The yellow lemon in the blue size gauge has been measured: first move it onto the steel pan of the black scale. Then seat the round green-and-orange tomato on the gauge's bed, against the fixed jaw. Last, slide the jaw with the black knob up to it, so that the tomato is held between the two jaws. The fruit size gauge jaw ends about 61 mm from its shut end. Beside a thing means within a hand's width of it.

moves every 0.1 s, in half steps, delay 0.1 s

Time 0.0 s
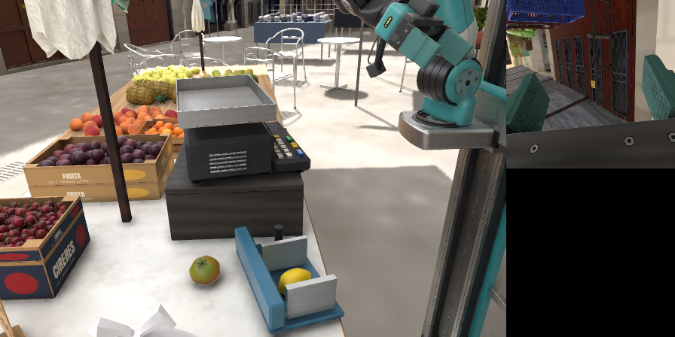C525 R573527405552548429577510563094e590466474

hold
R492512494497502508500
R478532482491504520500
R466556472488504535500
R457574468485506546500
R451588469486506556500
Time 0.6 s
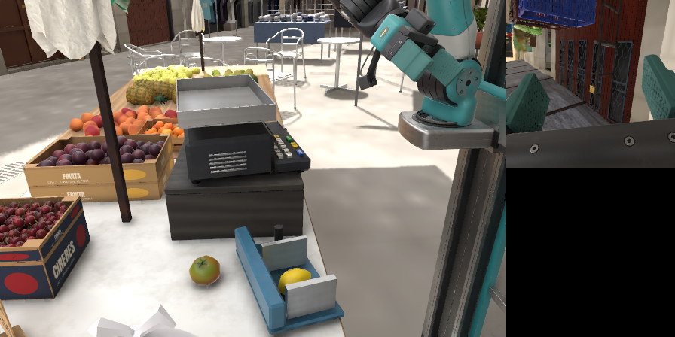C525 R568535401542551425575527560094e589467473

R448594477490508561500
R453596484496506565500
R454600490501504566500
R456600497506502565500
R456602504512502564500
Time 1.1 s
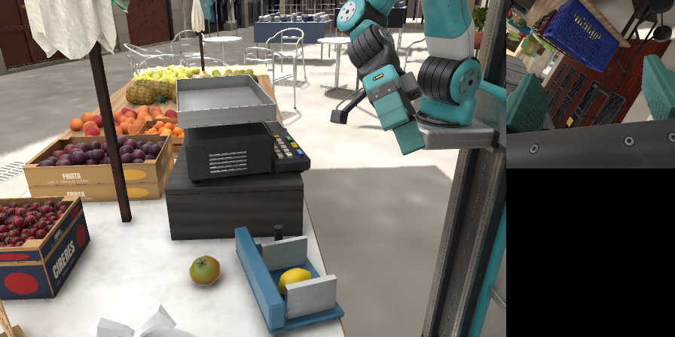C525 R556559396508560421551566555094e583469467

R461600514519500564500
R462600520526498561497
R464602528531496558500
R463602536536494554497
R467602545541492550500
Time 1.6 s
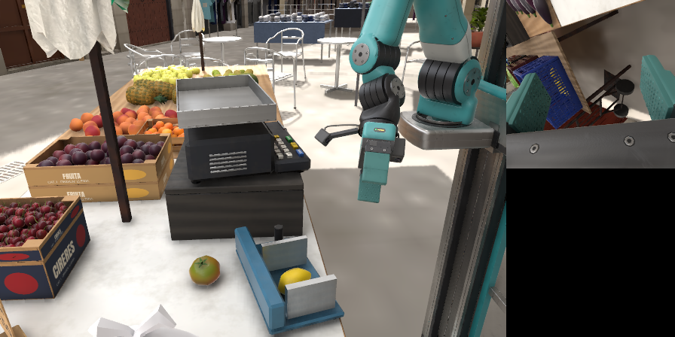C525 R546585401475570433512571570088e573476455

R469600552544492545497
R469598559546490539500
R471596563546488532497
R472594568548488526500
R476590571548488518500
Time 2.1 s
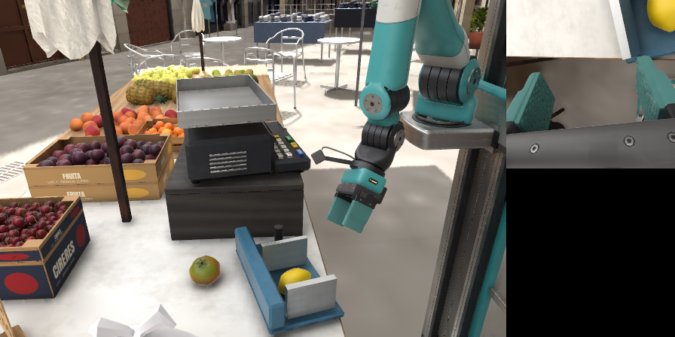C525 R539608413455578456485542590082e564491438

R484582566543490512500
R491576562538490509495
R502566547530490506500
R509556536523492501500
R511538520514496500500
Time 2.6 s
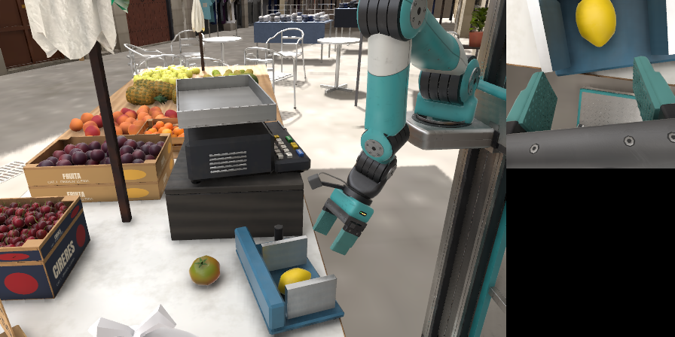C525 R535628429449584479472507596077e556510426

hold
hold
hold
R498502499
R485514497
R470530491
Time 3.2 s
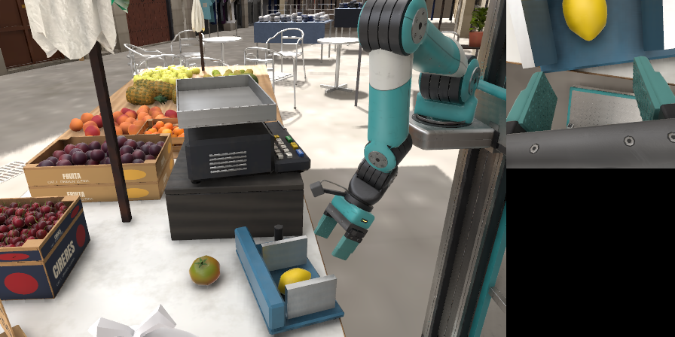C525 R537633431449585484470501595077e556516423

R453546487
R444552483502500501500
R441554484
R446552483
R454546485
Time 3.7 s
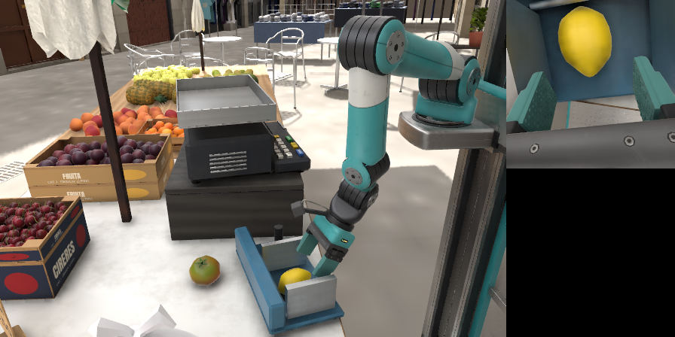C525 R525644428449585484470500596077e548525426

R460538487500500500497
R470528491
R477520494500500500497
R488510496
hold
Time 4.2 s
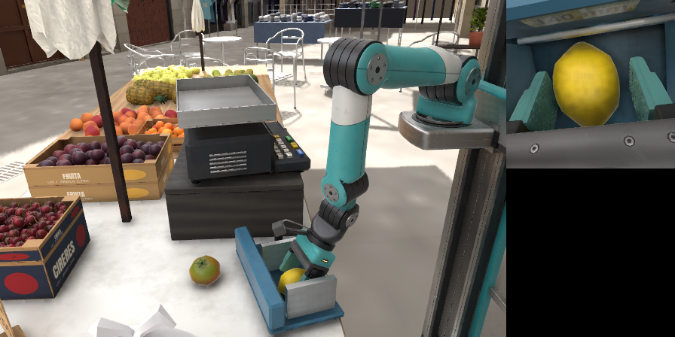C525 R515654425449585485470500596071e543534429

hold
R500500500500500500497
hold
R500500500500500500497
hold
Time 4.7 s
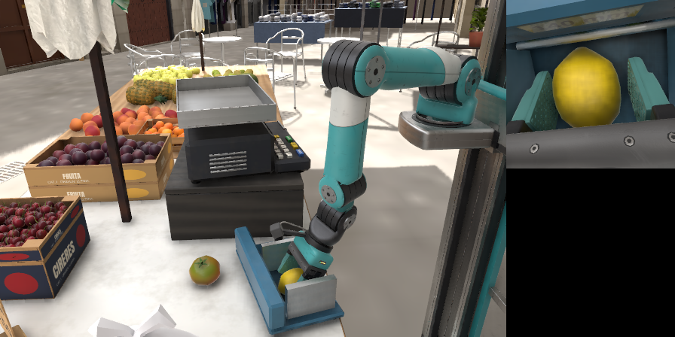C525 R515654425449585485470500596068e543534429

R500500500500500500497
hold
R500500500500500500497
hold
R502500501500500500497
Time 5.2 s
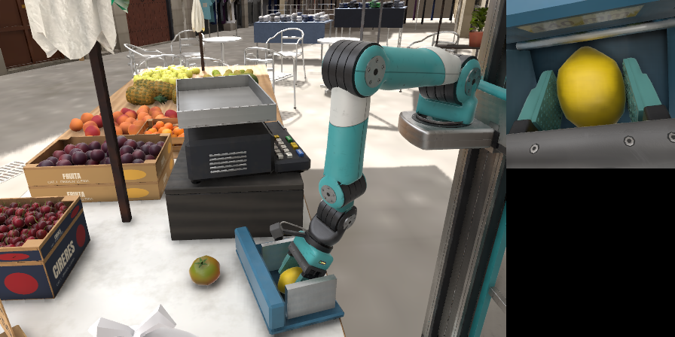C525 R515654425449585485470500596060e543534429

hold
R500500500500500500497
R498500499500500500497
R500500500498500499497
R500500500
R500500500500500500497
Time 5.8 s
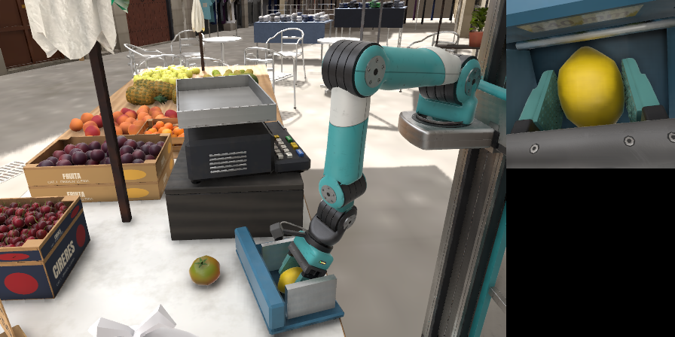C525 R515654425449585484470500596058e542534429

hold
hold
R500476500
R500450500500500500497
R498422499500502500500
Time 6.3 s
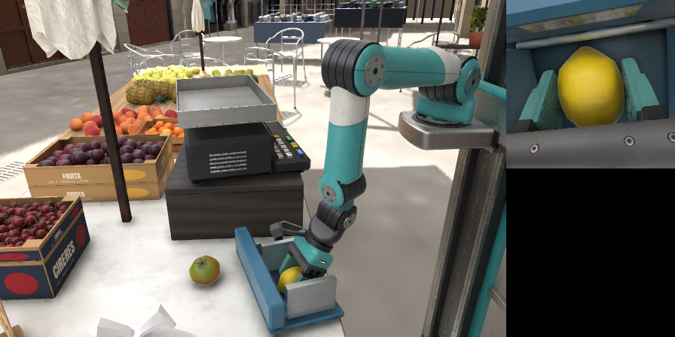C525 R515654425449585484470500596057e543533429

R499406502500504500500
R496392502500508500500
R492390504500512500500
R487388508500514500500
R483388515500514500500
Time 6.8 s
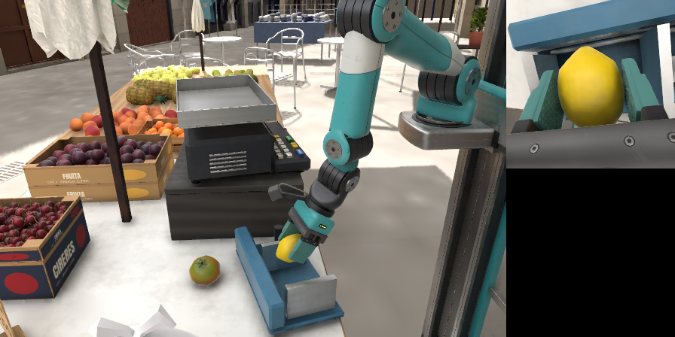C525 R514629425449585487475500597057e550509434

R478390521500516500500
R475394526501516503500
R470396533501516503500
R467398538500516500500
R464400546500516500500
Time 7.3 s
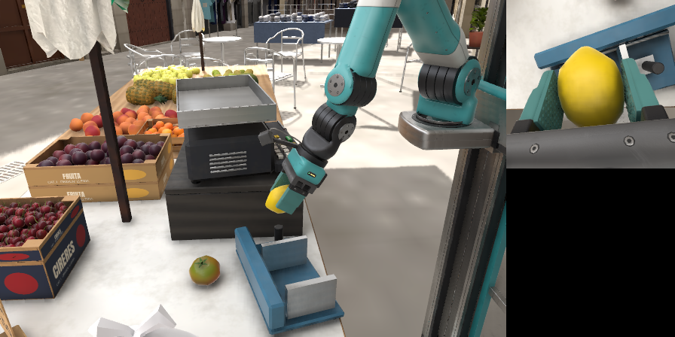C525 R508601431447584494489500599057e562487447

R462404552500518500500
R460414558500518500500
R460418562501516503500
R456420571501518503500
R458426575502518501500
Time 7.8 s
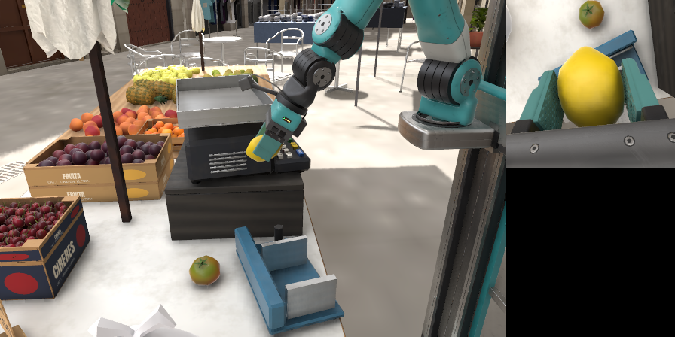C525 R499577445446584502504500600057e572475461

R456434581500518500500
R455438586500518500500
R455446590502518501500
R455450593501518503500
R458458597501516503500
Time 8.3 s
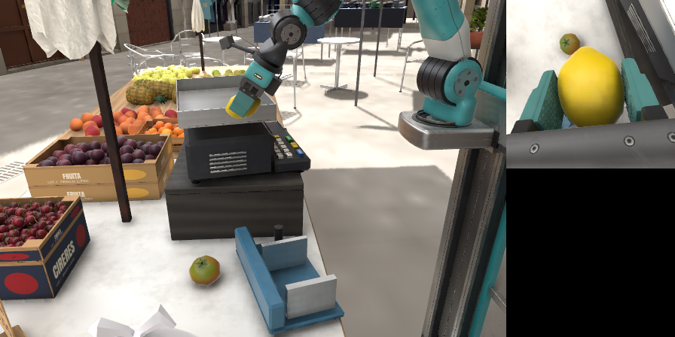C525 R487560466447584511520500598057e575472471

R456464599500516500500
R457472601500516500500
R459480603502518501500
R460490608502518501500
R461500607502516501500
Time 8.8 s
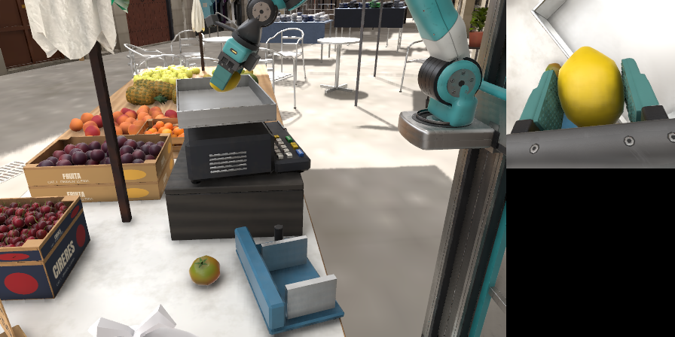C525 R476551492448584519534500594057e571473480

R463514603501516503500
R464528602501516503500
R470546589500514500500
R478558570500512500500
R485564546502510501500
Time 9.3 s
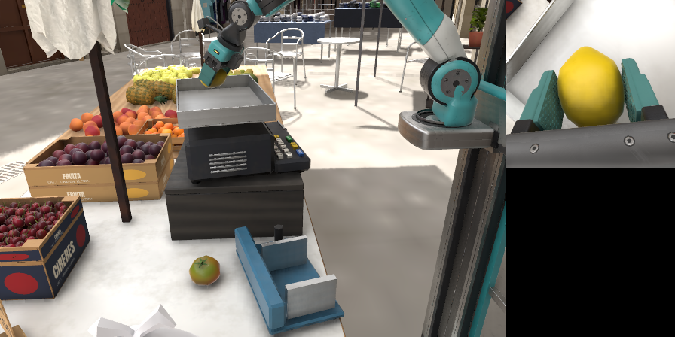C525 R467556518451583526547500588057e560481490

R492560526502508501500
R498552511
R499542504500504500500
R501522498
hold
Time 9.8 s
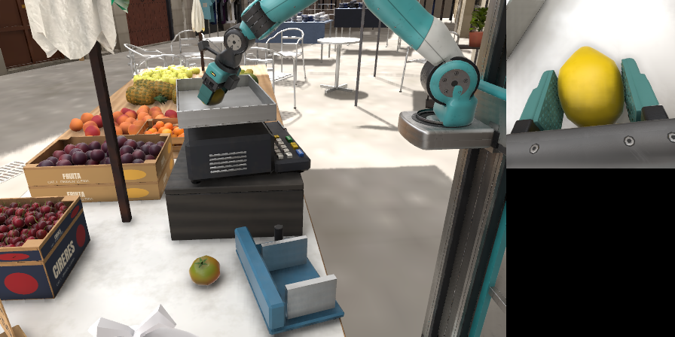C525 R465571525453583529552500585057e552488493

R501500498
hold
R500502500500500500522
hold
hold
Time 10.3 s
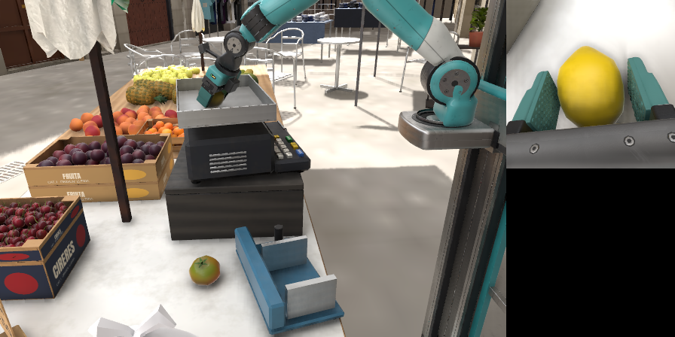C525 R465572525453583530553500585068e552488493

hold
R500496500500500500515
R500476500
R501452496
R501428481
